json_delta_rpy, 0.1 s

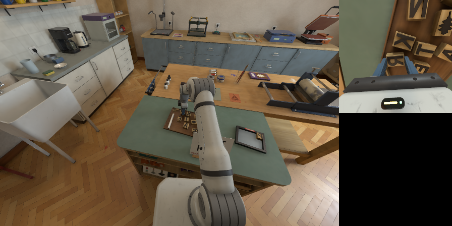R 727 81 35, 0 0 -100, -99 -12 0, 49. Base. Camera 4 155 769, 69 4 -73, 6 -100 0

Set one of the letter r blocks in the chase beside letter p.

{"arm": {"position": {"x": 0.6, "y": 0.0, "z": 8.0}, "grip": 0.37}}
